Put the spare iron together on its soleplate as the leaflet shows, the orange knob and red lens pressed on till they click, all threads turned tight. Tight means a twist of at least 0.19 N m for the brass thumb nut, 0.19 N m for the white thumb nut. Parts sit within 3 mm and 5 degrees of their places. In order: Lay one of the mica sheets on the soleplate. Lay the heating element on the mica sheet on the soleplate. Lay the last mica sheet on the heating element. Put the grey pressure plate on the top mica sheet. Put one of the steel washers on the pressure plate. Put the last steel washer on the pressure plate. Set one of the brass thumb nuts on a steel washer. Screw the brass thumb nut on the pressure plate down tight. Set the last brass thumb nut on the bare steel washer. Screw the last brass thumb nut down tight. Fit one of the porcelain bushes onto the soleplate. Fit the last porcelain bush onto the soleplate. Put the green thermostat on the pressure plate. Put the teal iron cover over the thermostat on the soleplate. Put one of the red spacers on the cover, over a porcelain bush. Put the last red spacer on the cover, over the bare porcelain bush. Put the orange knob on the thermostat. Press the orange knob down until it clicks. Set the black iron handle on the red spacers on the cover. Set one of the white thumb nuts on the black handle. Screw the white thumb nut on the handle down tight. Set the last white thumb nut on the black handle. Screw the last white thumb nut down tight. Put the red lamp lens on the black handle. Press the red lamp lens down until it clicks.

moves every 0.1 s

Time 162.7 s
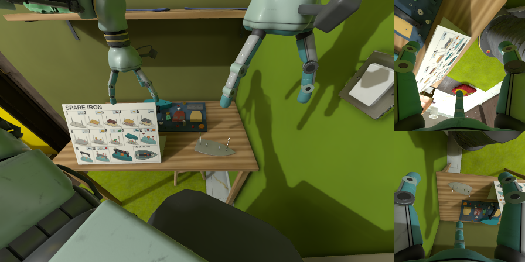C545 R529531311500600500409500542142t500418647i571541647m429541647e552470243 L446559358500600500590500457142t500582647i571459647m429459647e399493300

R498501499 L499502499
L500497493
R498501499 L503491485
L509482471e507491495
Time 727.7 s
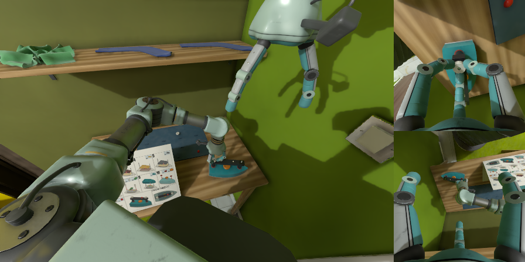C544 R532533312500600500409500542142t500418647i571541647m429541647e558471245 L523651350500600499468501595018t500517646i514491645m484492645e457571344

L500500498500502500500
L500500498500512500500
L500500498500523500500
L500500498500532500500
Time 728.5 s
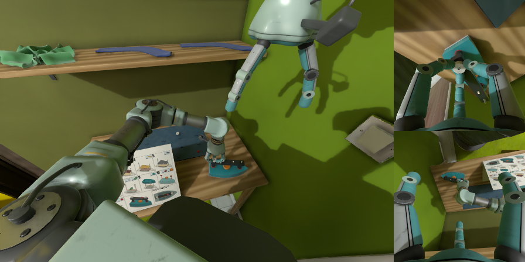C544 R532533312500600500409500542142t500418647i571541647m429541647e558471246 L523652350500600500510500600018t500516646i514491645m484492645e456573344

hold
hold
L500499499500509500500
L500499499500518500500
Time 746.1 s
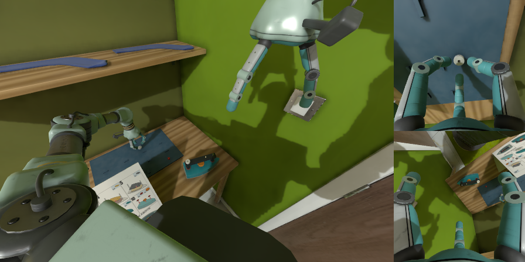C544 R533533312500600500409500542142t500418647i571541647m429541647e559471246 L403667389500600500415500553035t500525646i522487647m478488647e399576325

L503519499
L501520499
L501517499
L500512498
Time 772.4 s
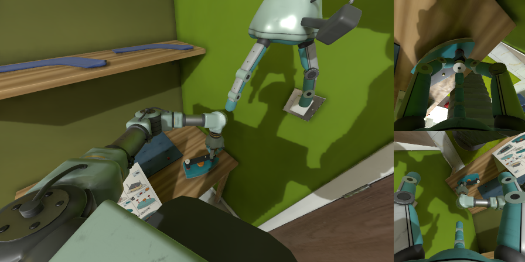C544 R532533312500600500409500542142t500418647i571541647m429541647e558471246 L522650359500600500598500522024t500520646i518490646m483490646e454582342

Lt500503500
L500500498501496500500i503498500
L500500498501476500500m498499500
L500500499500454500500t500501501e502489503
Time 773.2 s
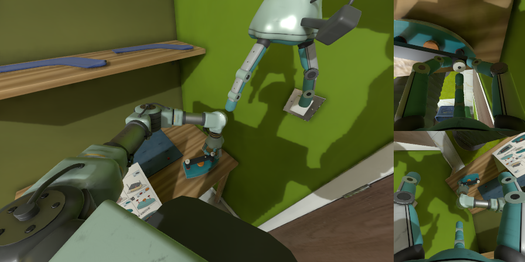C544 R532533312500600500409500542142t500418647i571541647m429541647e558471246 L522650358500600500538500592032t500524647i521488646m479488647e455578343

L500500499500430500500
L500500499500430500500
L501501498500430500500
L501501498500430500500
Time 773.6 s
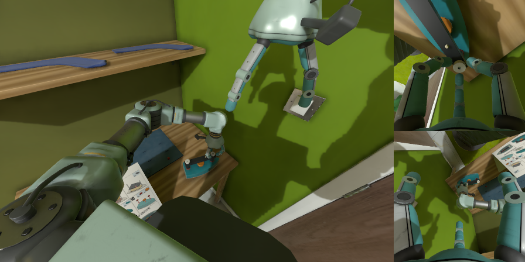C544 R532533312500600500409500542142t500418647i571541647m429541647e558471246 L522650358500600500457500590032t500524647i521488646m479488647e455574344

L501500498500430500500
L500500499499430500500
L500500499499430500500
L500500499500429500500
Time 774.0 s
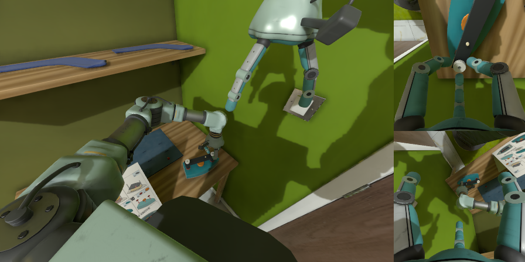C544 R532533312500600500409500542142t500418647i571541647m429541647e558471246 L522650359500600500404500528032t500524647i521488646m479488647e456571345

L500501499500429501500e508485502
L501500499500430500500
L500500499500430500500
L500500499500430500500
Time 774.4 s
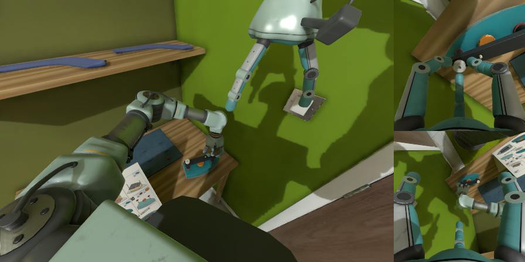C544 R532533312500600500409500542142t500418647i571541647m429541647e558471246 L522650359500600500415500447032t500524647i521488646m479488647e458566345

L500501498500430500500
L500502498500434500500
L500502498500453500500
hold
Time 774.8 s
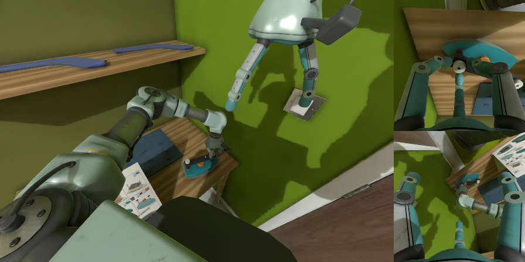C544 R532533312500600500409500542142t500418647i571541647m429541647e558471246 L522650358500600500469500405032t500524647i521488646m479488647e459563346

hold
L500500499500499500500
hold
Lt500495500i497502500m504502500
Li496502500m505503500
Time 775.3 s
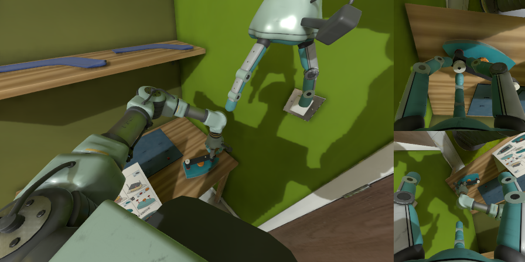C544 R532533312500600500409500542142t500418647i571541647m429541647e558471246 L522650359500600500472500404029t500522647i520489646m480489647e459562346

Lt500494500i496502500m505503500
Lt500496500i496502500m504502500
Lt500497499i497501499m504502498
Lt500494497i494503497m507504496
Lt500492496i490506495m511506494
Lt500492496
L500500499500501500500
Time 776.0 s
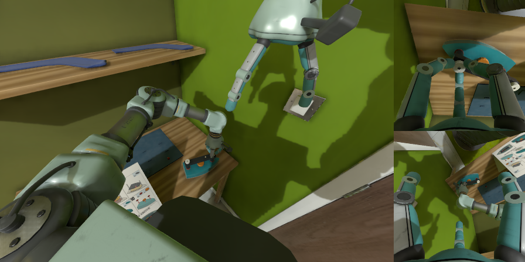C544 R532533312500600500409500542142t500418647i571541647m429541647e558471246 L522650359500600500472500404020t500517646i516491646m485491646e459563346

L500500499500508500500t500494497i494504496m507504496
L500500499500518500500
L500500499501536500500
L501500499501552500500i493504497m507504497
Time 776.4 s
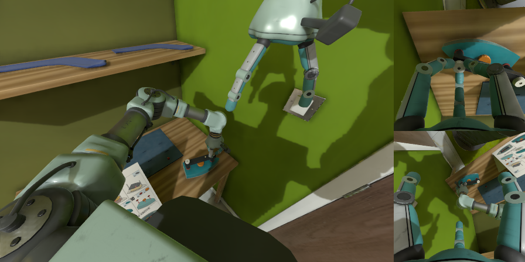C544 R532533312500600500409500542142t500418647i571541647m429541647e558471246 L522650359500600499454500411020t500518646i516491645m484491646e459564345

L500500498501564500500
L501500498500568500500
L500500499500569500500i493505497m509504496
L500500499500568500500t500493497i492506496m510505495
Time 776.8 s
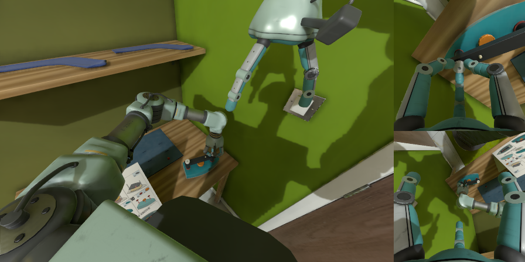C544 R532533312500600500409500542142t500418647i571541647m429541647e558471246 L522650358500600500405500469020t500518646i515491646m484491646e457568345

L500500499500568500500t500492496i491507495m511506494e500507499
L501500498500569500500t500491496i490507495m511506494
L501500498501569500500
L500500498501569500500
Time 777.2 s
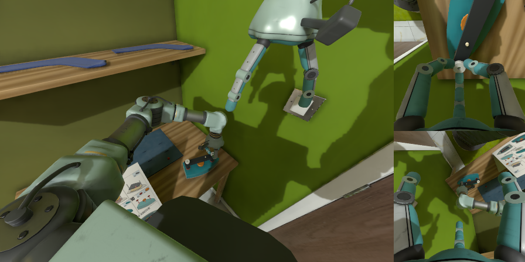C544 R532533312500600500409500542142t500418647i571541647m429541647e558471246 L522651359500600500412500548019t500517646i515491646m484491646e456571344

L500500498500569500500
L500500498500569500500
L500500498500569500500
L500500498500569500500
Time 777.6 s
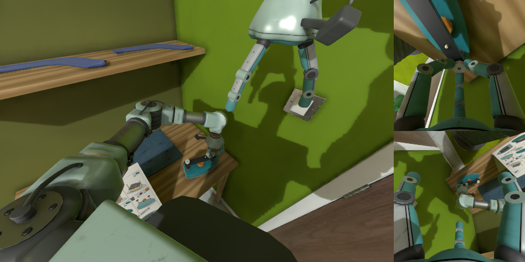C544 R532533312500600500409500542142t500418647i571541647m429541647e558471246 L522651358500600500476500597019t500517646i515491646m484492646e455575344

L500500498500569500500
L500500498500569500500
L500500498501568500500
L500500498501568500500
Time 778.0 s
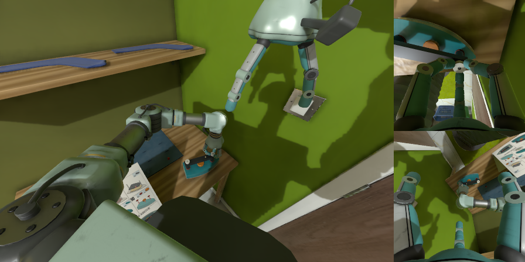C544 R532533312500600500409500542142t500418647i571541647m429541647e558471245 L522651358500600500554500584019t500518646i515491646m484492646e455579343

L500500498500569500500
L500500499500565500500
L500500499500546500500
L500500499500524500500
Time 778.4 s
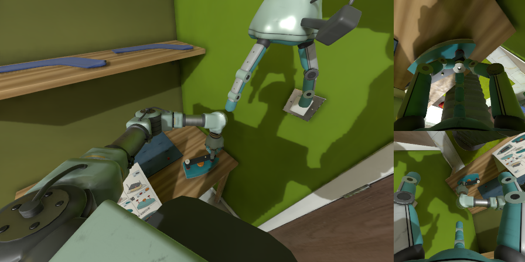C544 R532533312500600500409500542142t500418647i571541647m429541647e558471245 L522651358500600500597500524019t500518646i515491646m484492646e454582342

Lt500494497i495505497m508503497
hold
hold
L500500498500497500500t500495498i496503498m506503498
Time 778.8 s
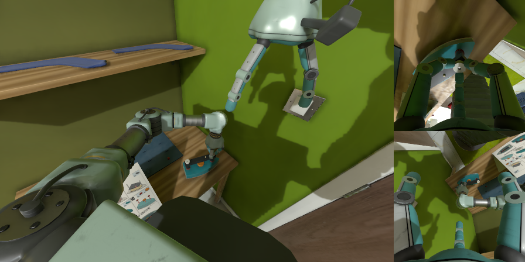C544 R532533312500600500409500542142t500418647i571541647m429541647e558471246 L522651359500600500598500517020t500518646i516492646m484491646e454582342

L500500499500495500500t500498499i498501499m502501499
L500499499500495500500t500501500i500499500m499500500
L500498499t500502500i501499500m498499500
Lt500503500i503498500m497499500
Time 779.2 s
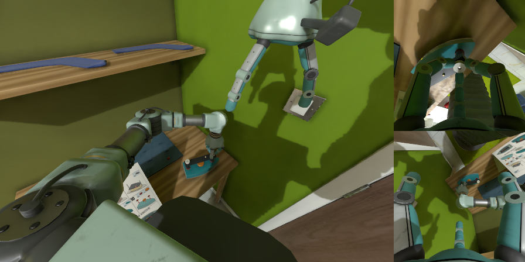C544 R532533312500600500409500542142t500418647i571541647m429541647e558471246 L522650359500600500597500522023t500520646i517491646m483490646e454582342

L500499498501496500500t500503500m497498500
L501500498500476500500t500503500
L501501499500454500500i502499500m498499500
L501501499500437500500t500502500i502499500m499499500
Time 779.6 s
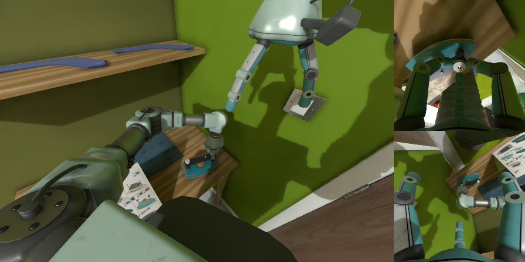C544 R532533312500600500409500542142t500418647i571541647m429541647e558471246 L522650359500600500590500544030t500523646i520489646m480489646e455581342

L500500499500432500500m499499500e503486504
L500500498500430500500i501499501
L500500499500430500500
L500501498500430500500
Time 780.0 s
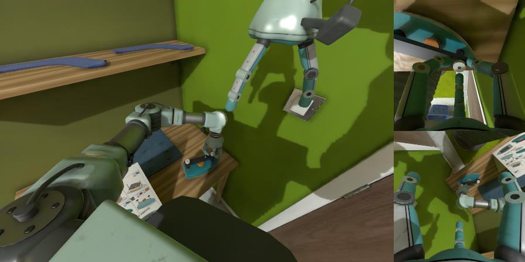C544 R532533312500600500409500542142t500418647i571541647m429541647e558471246 L522650358500600500528500596033t500524646i521488647m479488647e455577343

L500500499500430500500
L500500498500430500500
L500500499500430501500
L501500499500430501500
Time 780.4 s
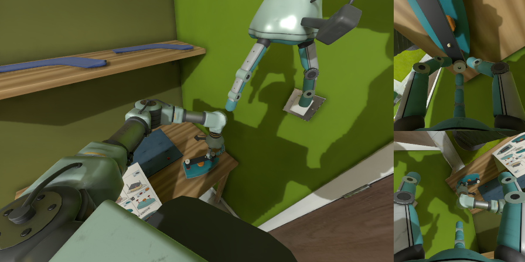C544 R532533312500600500409500542142t500418647i571541647m429541647e558471246 L522650358500600500448500585033t500524646i521488647m479488647e455573344

L501501499500429500500
L501500499500429500500
L500500498500430500500
L500500499500430500500
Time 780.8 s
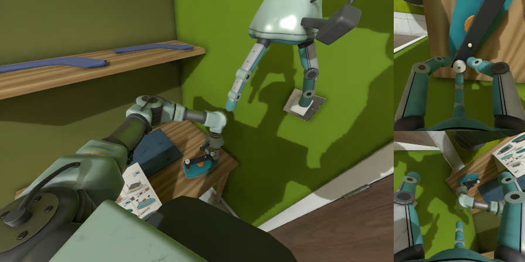C544 R532533312500600500409500542142t500418647i571541647m429541647e558471246 L522650359500600500402500518033t500524646i521488647m479488647e457570345

L500500499500430500500
L500501499500430500500e506486501
L500500499500430500500
L500501498500430500500
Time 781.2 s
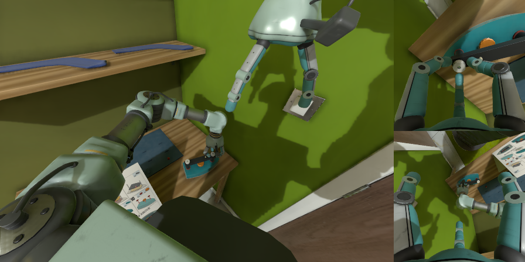C544 R532534312500600500409500542142t500418647i571541647m429541647e558471246 L522651359500600500421500439033t500524646i521488647m479488647e458566345

L500502498500433500500
L500502498500453500500
L500501499500476500500
L501500499500493500500
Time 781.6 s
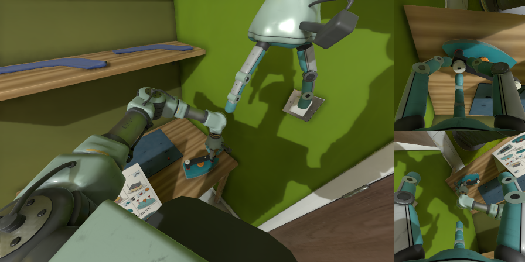C544 R532534312500600500409500542142t500418647i571541647m429541647e558471246 L522651359500600500471500404033t500524646i521488647m479488647e459563345

hold
hold
Lt500497500i496502500m503502500
Lt500496500i495503500m504502500
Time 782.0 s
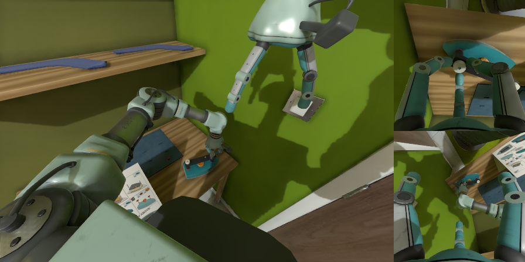C544 R532534312500600500409500542142t500418647i571541647m429541647e558471246 L522651359500600500472500404030t500523646i520489647m480489647e460563345

Lt500496500i495503500m504502500
Lt500496500i496502500m504502500
Lt500496500m503502500
Lt500498499i496502498m503502498
Lt500496497i491505495m508505495
Lt500492496i487507493m512507494
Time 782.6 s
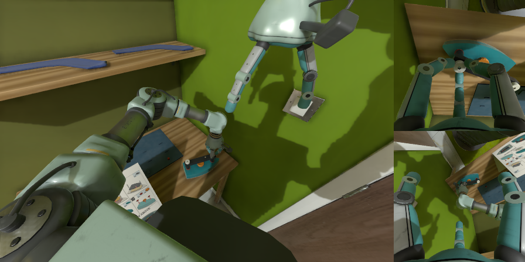C544 R532534312500600500409500542142t500418647i571541647m429541647e558471246 L522651359500600500472500404021t500519646i516491647m484491646e460563345

L500500498500501500500
L500500498500508500500
L500500498500518500500
L500500498500536500500
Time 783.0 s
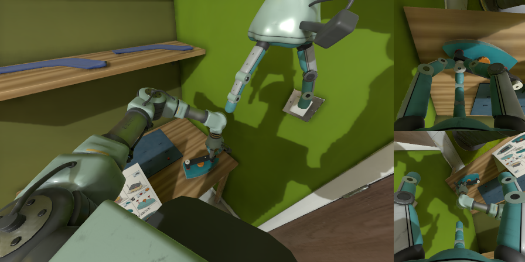C544 R532534312500600500409500542142t500418647i571541647m429541647e558471246 L522651358500600500464500407019t500518645i515491646m484491646e459564345

L500500498500552500500
L500500498500563500500
L500500498500568500500
L500500499501569500500i490508494m512505494
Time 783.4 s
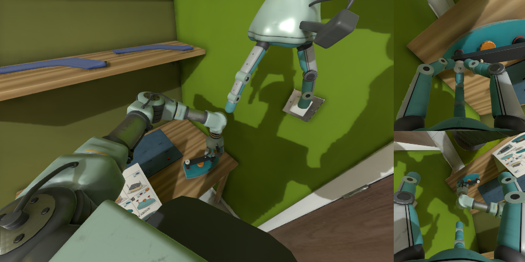C544 R532534312500600500409500542142t500418647i571541647m429541647e558471246 L522651358500600499414500449019t500518645i514491646m484492646e458568345

L500500499501569500500
L500500499500569500500
L500500499500569500500e498508499
L500500499500569500500
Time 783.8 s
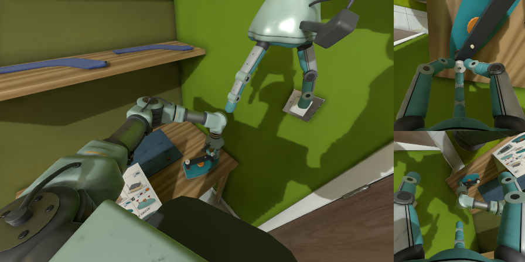C544 R532534312500600500409500542142t500418647i571541647m429541647e558471246 L522651358500600500404500529019t500518646i515492646m485491646e457572344

L500500499500568500500
L500500499500568500500
L500500499500569500500
L500500499501569500500
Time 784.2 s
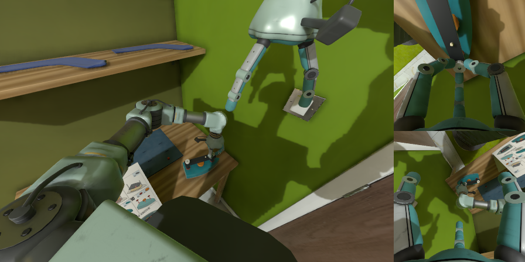C544 R532533312500600500409500542142t500418647i571541647m429541647e558471246 L522651359500600500456500590019t500518646i515492646m485491646e456574344

L500500498501569500500
L500500498500569500500
L501500499500569500500
L501500499500569500500
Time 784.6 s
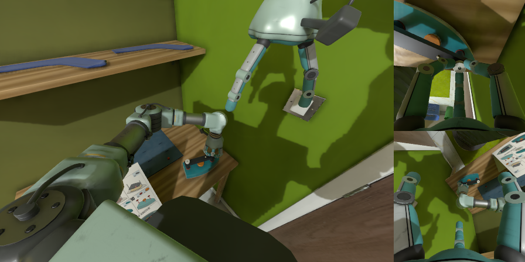C544 R532533312500600500409500542142t500418647i571541647m429541647e558471246 L522651358500600500536500593019t500518646i515492646m485491646e455578343

L501500498500569500500
L500500498500569500500e500506498
L501500498500565500500
L501500498500546499500
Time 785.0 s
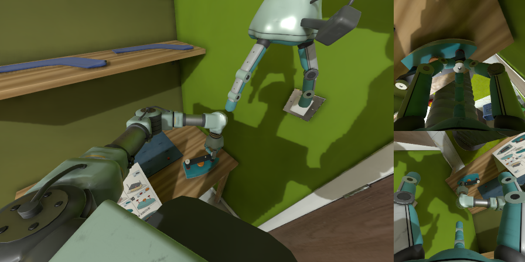C544 R532533312500600500409500542142t500418647i571541647m429541647e558471246 L522651358500600500593500538019t500518646i515492646m485491646e455581342

hold
L500500498500507500500
hold
hold
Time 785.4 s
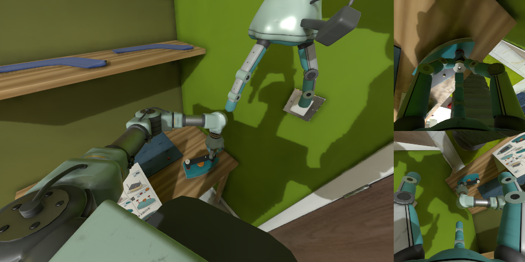C544 R532533312500600500409500542142t500418647i571541647m429541647e558471246 L522651358500600500598500518019t500518646i516492646m485491646e455582342

L501500499500497500500t500495498i491505496m508504496
L501499499500495500500t500498499i497502499m503501499
L501499498500495500500t500501500i501500500m499500500
L500499498t500502500i502499500m498499500
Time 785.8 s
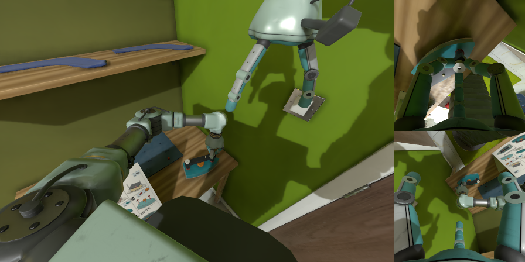C544 R532533312500600500409500542142t500418647i571541647m429541647e558471246 L522651358500600500598500522022t500519646i517491647m484490646e455582342

L500499499t500503500i502498500m497499500
L500499499500496500500t500503500i502498500m497499500
L500500499500476500500t500502500i501499499
L500500499501454500500t500502500i502498499m498499500
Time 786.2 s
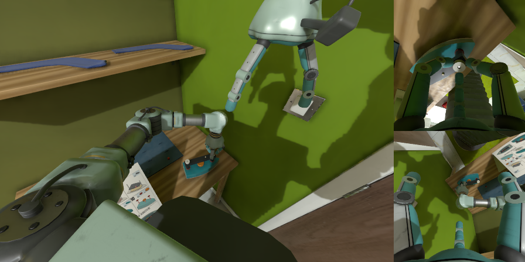C544 R532533312500600500409500542142t500418647i571541647m429541647e558471246 L522650358500600500596500529028t500522646i519490647m481489646e454581342

L500500499501437500500i502498500m498499500
L500500499500432500500
L500501498500430500500t500501501
L500501499500430500500
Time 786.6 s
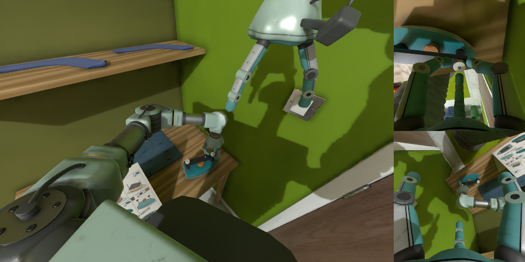C544 R532533312500600500409500542142t500418647i571541647m429541647e558471246 L522650358500600500548500588032t500524646i521488646m480488646e455578343

L501500499500430500500
L501500499500430500500m499500500
L501500499500430500500e505486503
L500501498500430500500
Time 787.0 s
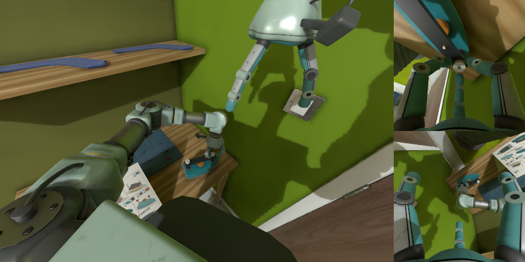C544 R532533312500600500409500542142t500418647i571541647m429541647e558471246 L522650359500600500467500594032t500524647i521488646m479488646e455575344

L500500498500429500500
L500500498500429500500
L500500499500430500500
L500501499500430500500
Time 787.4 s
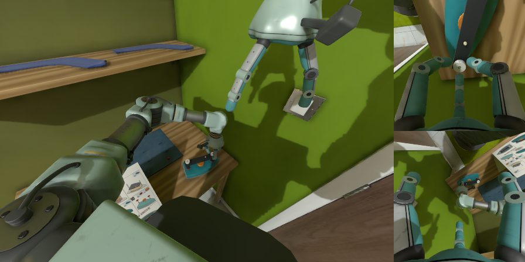C544 R532533312500600500409500542142t500418647i571541647m429541647e558471246 L522650358500600500407500538033t500524647i521488646m479488646e456571345

L500500499500430500500
L500500499500430500500
L500500499500430500500
L500500499500430500500e506485501
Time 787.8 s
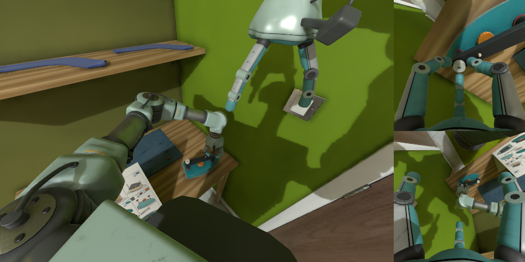C544 R532533312500600500409500542142t500418647i571541647m429541647e558471246 L522650359500600500410500457033t500524647i521488646m479488646e458567345

L500501498500430500500
L501502499500433500500
L501502498500453500500
L500501499500475500500
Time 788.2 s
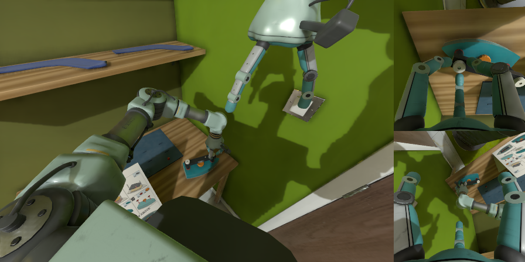C544 R532534312500600500409500542142t500418647i571541647m429541647e558471246 L522651359500600500466500406033t500524647i521488646m479488646e460563345

L500500499
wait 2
L500501498
L501500498
hold
